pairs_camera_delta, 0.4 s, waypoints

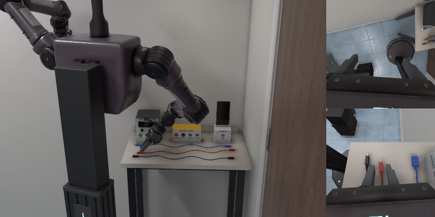R -107 205 1844, -63 74 24, -4 -34 94, 27. L -507 -232 1826, 2 94 35, 94 11 -34, 110. Base. Camera 874, -1 -94 -35

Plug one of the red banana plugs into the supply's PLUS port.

R: position x=-4 y=+13 z=+5 rotation rx=+0.2 ry=-0.3 rz=-0.2 | L: position x=+0 y=+0 z=+0 rotation rx=+0.1 ry=+0.0 rz=+0.0 | base forward=+0 left=+0 turn_left=+0.0
